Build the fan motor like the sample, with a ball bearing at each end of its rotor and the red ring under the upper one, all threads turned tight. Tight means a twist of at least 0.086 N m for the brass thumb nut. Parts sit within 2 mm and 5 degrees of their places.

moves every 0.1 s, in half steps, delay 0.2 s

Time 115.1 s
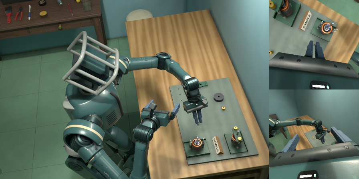C548 R506799499543525587590479462110e466853422 L547875521513590458405500470010e507847612

L511492450498518500500
L507496474500510500500
L502498490
hold
hold
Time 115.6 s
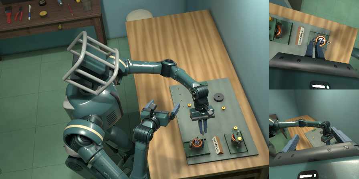C548 R506799499543525587590479462110e466853422 L550873506505590456401500488010e513845595

hold
L500500496
L500502492
L500502490
L500502490
L500500490
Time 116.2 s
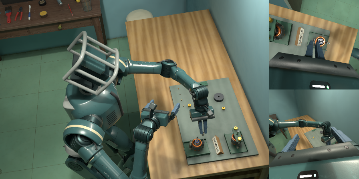C548 R506799499543525587590479462110e466853422 L550873505505590456401500488010e513845594

L500500488
L500502488
L500502490
L500502496
L500502498
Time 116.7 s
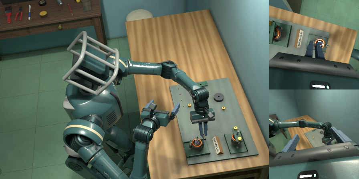C548 R506799499543525587590479462110e466853422 L550873502505590456401500488010e514845592

L500504500
L500506500
L500508500
L500508500
L500506500
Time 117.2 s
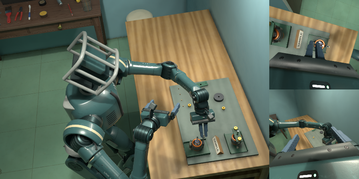C548 R506799499543525587590479462110e466853422 L550874502506590456401500487010e514845591

L500506500
L500508500
L500510500
L500512500
L500512500
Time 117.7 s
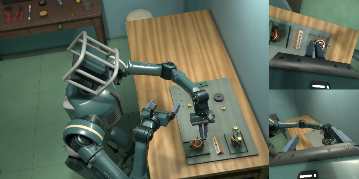C548 R506799499543525587590479462110e466853422 L550876502505590456401500487010e513846591

L500512500
L498512502
L498514500
L500512500
L500512500
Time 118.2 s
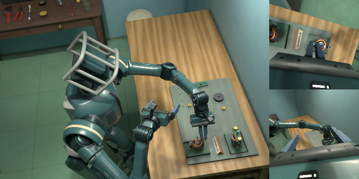C548 R506799499543525587590479462110e466853422 L550879502506590456401500487010e513847592

L500512500
L500512500
L500510500
L500510500
L500512500
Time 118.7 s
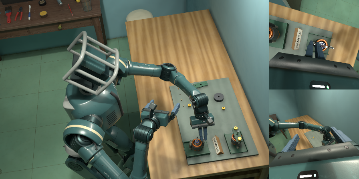C548 R506799499543525587590479462110e466853422 L550882502506590456401500487010e512849592

L500512500
L500514502
L500500500500500500500
hold
hold
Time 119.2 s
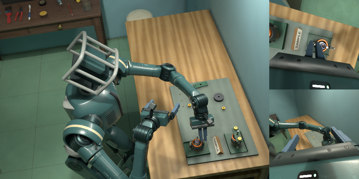C548 R506799499543525587590479462110e466853422 L550883502506589455401500488010e512849592

hold
hold
hold
L500502500502500500507
hold
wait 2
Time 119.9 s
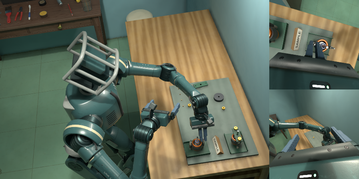C548 R506799499543525587590479462110e466853422 L550883502506589455401500488010e512849592

hold
hold
L500496502
L498480514
L499460530
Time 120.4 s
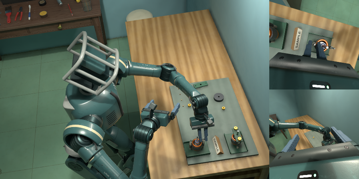C548 R506799499543525587590479462110e466853422 L550884502506590456401500488017e512849592

L503466558498498500500
L506486584498496500540
L510504600498496500540
L510512602498498500540
L512518602500498502540
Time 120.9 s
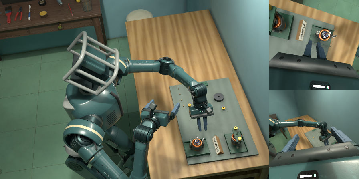C548 R506799499543525587590479462110e466853422 L551878516507589455401501486022e511847602

L512520602500498502540
L512518602498496500540
L510518602498496500540
L510518602500496500540
L512518604500498500535
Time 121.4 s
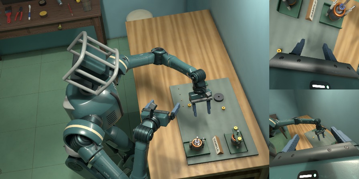C548 R506799499543525587590479462110e466853422 L554883543508589454402500483067e501848623

L512518604498498500500
L512518602498496500500
L512518602
L512518602500496500500
L512518602
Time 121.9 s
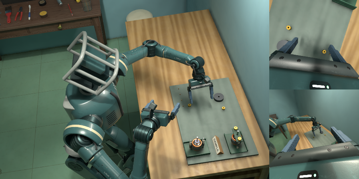C548 R506799499543525587590479462110e466853422 L557887571509588453402500480106e490845637

L510518602500496500500
L510518600
L510516596498498498500
L508512576498498500500
L507510556500496500500
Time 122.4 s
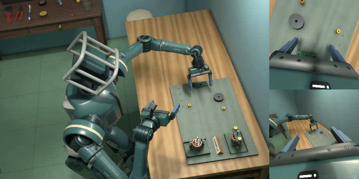C548 R506799499543525587590479462110e466853422 L560892598511588453403500477106e482842645

L503506530
hold
L500500502
hold
hold
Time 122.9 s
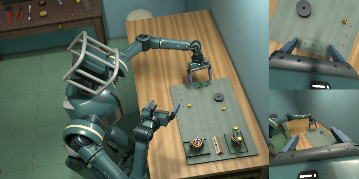C548 R506799499543525587590479462110e466853422 L562894608512587453403500476106e480841646

L500500500500500500490
L500504500
L500510500
L500512500498500500500
L502512500
L502512500
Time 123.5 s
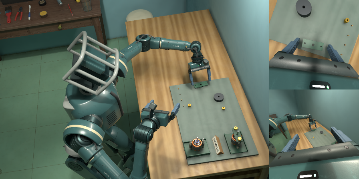C548 R506799499543525587590479462110e466853422 L561895608512587453403500476096e481842646

L500512500
L500512500
L500510500
L500510500
L500510502
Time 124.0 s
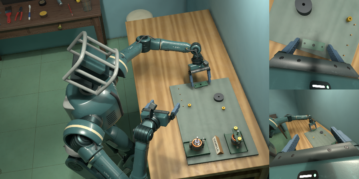C548 R506799499543525587590479462110e466853422 L562899608512587452403500476096e481843645

L500510500
L500508500
L500508500
L500508500
L500506500
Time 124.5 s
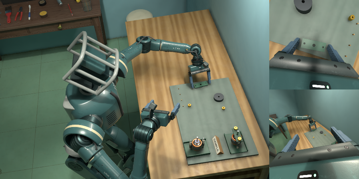C548 R506799499543525587590479462110e466853422 L562901608512587452403500476096e481844645

L500506500
L500500500
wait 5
L500498500
L500496500500500500478
hold
hold
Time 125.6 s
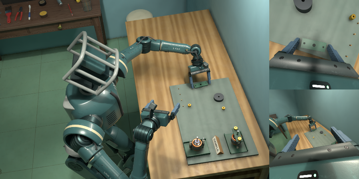C548 R506799499543525587590479462110e466853422 L562902608512587452403500476096e481844645

hold
hold
hold
hold
L500500500500500500490
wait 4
L498476494
L496452482
L493448454500502500500
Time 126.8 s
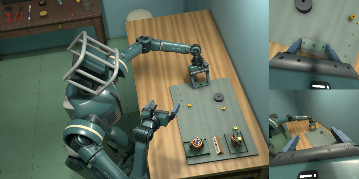C548 R506799499543525587590479462110e466853422 L562901609512587452403500476081e481844645

L486460422500504500500
L482470404500504500500
L480474402500504500500
L482478400
L482478400500504500500
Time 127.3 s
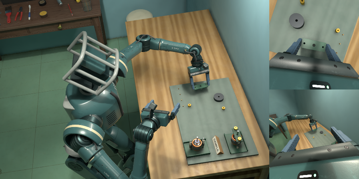C548 R506799499543525587590479462110e466853422 L559890594511587452403500477081e481841645

L480478400
L480476400498504500500
L480478400
L482478400500504502500
L482478400500504500500
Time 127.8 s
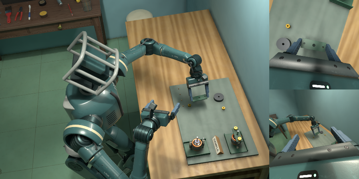C548 R506799499543525587590479462110e466853422 L553884567510587452402500481081e488844639

L480478400500504500500
L480478400
L480476400500504500500
L480478400
L480478402498504500500
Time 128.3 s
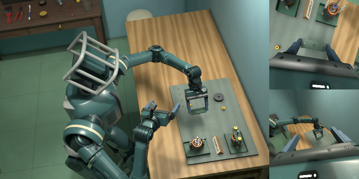C548 R506799499543525587590479462110e466853422 L548878541508587452401500483081e499848626

L482478404
L484478408500504500500
L486482426
L489488448
L495494474
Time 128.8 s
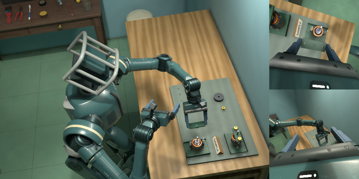C548 R506799499543525587590479462110e466853422 L543872515506587451401500487081e509848607

L496498490
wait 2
L500500500
hold
L502500498
L502500484
L503502470
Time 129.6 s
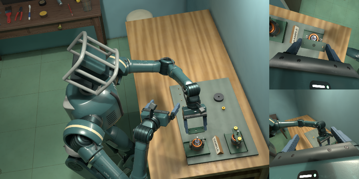C548 R506799499543525587590479462110e466853422 L541870508506587451401500487081e511847601

L505502464
L505500468
L502500480
hold
hold
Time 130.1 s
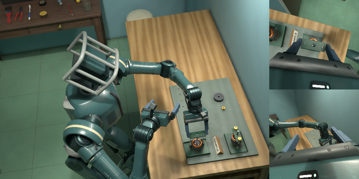C548 R506799499543525587590479462110e466853422 L542871501506587451401500487081e513847595

hold
hold
L500504502
L500506502
L500508500
L500506500
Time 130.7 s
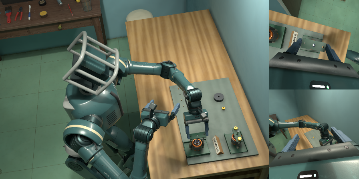C548 R506799499543525587590479462110e466853422 L542871500506587451401500487081e513847594

L500506500
L500506500
L500506500
L500506500
L500506500
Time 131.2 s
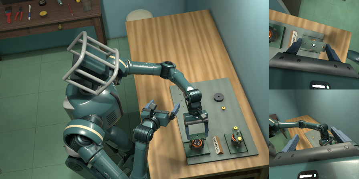C548 R506799499543525587590479462110e466853422 L542873500506587451401500487081e512848594

L500506502
L500508502
L500512500
L500512500
L498510500
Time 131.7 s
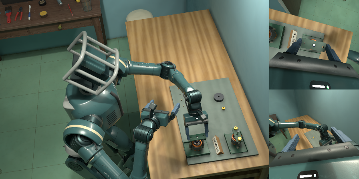C548 R506799499543525587590479462110e466853422 L542875500506587451401500487081e512848595

L500508500
L500506500
L500506500
L500506500
L500506500
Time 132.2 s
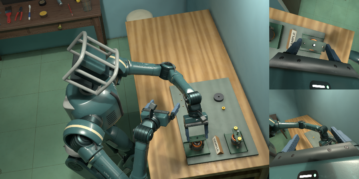C548 R506799499543525587590479462110e466853422 L542877500506587451401500487081e511850595

L500506500
L500506500
L500508502
L500510502
L500510500
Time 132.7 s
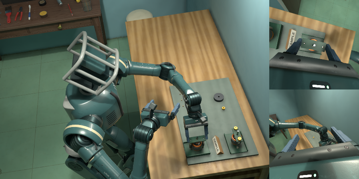C548 R506799499543525587590479462110e466853422 L542879500506587451401500487081e511850595

L500510500
L500508500
L500506500
L500506500
L500506500
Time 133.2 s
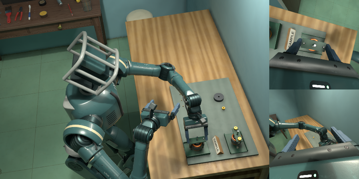C548 R506799499543525587590479462110e466853422 L542882500506587451401500487081e511851595

L500506500
L500506500
hold
hold
L500500500500500500500
hold
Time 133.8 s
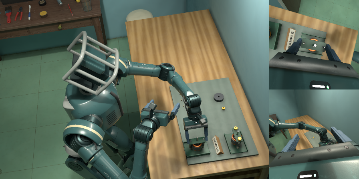C548 R506799499543525587590479462110e466853422 L542882500506587451401500487081e510852595

hold
hold
L500500500500500500510
hold
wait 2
L500494506
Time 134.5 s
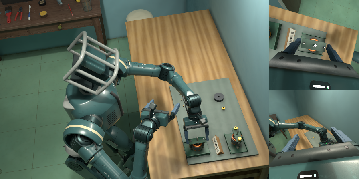C548 R506799499543525587590479462110e466853422 L542882500506587451401500487091e510852595

L498476520502498500500
L497468542502492500460
L498480570500480500460
L500502592502470502460
L500518600502466502463
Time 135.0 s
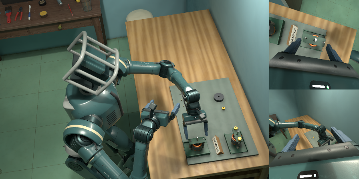C548 R506799499543525587590479462110e466853422 L542878506509587452401500483083e510850599

L500526598502464502500
L500528598504462502500
L500528598504462502500
L500528598502464500500
L500526598502464500500
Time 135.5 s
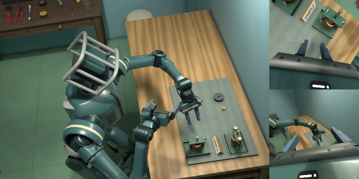C548 R506799499543525587590479462110e466853422 L542883532522588458412499452042e501851621

L500526598504464502500
L500526598504464502500
L500526596502464500500
L498524588502468500500
L498518568502476500500
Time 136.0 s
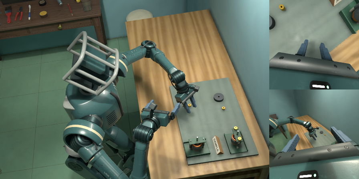C548 R506799499543525587590479462110e466853422 L542890558533589469433499426042e487847639

L499512544502484500500
L501506522502492500500
hold
L500500502
hold
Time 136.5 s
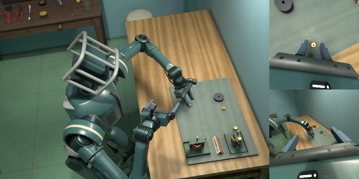C548 R506799499543525587590479462110e466853422 L542894572538590476446500416042e478843647

hold
L498514498500500500490
L496528498
L496532500
L498526500
hold
L500504500
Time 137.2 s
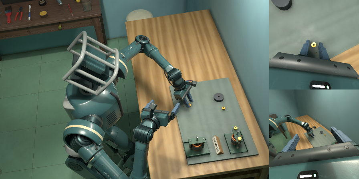C548 R506799499543525587590479462110e466853422 L541899571538590476446500416032e478844647

hold
L500500500500500500480
hold
L500502500
hold
hold
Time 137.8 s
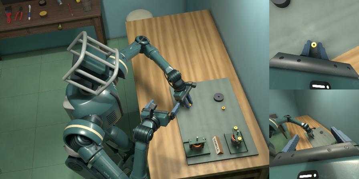C548 R506799499543525587590479462110e466853422 L541900571538590476446500416021e478845647

hold
L500502500500500500493
hold
hold
hold
L500502500500500500504
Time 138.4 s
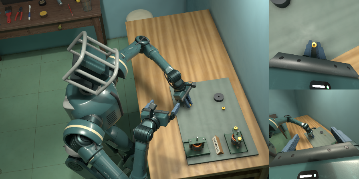C548 R506799499543525587590479462110e466853422 L541900571538589476446500416016e478845647

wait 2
L500476494500502502500
L500452482500506502500
L497446452498518500500
L494456422498528500500
L492466404500534500500
L492472400500536500500
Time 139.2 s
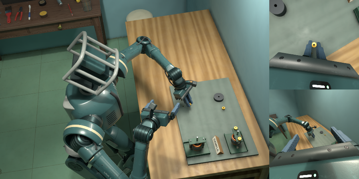C548 R506799499543525587590479462110e466853422 L540892565535590472439499421016e480844645

L492474402500536500500e557516439
L490474402498536500500
L490474402498536500500
L490474400500536502500
L490474402500536500500
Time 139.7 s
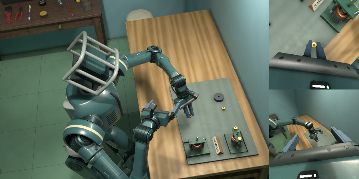C548 R506799499543525587590479462110e466853422 L538884539525589463417500445016e495850630

L490474404498536500500
L490474406498536500500
L492474412500534500500
L492480430500526500500
L493488452498518500500
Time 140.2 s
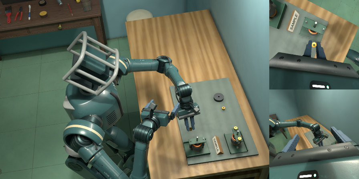C548 R506799499543525587590479462110e466853422 L535877513511590457403500476016e507851608

L497494474498510500500
L500496490
hold
hold
L500500500
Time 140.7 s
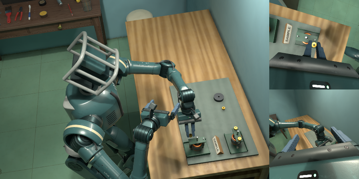C548 R506799499543525587590479462110e466853422 L534875504506589456401500487016e511849598

L500500496
L500500490
L502500488
L500502490
L500502490
L500502490
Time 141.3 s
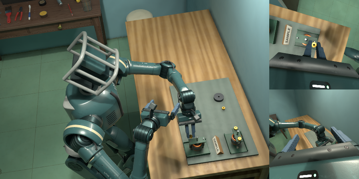C548 R506799499543525587590479462110e466853422 L534875502506589456401500487016e512849596

L500500488
L500500490
L500502494
hold
L498504500
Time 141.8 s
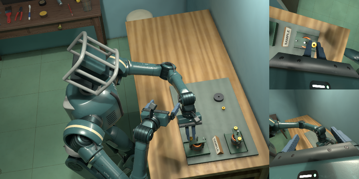C548 R506799499543525587590479462110e466853422 L534875499506589456401500487016e512849594

L498506500
L500508500
L500508500
L500506500
L500506500
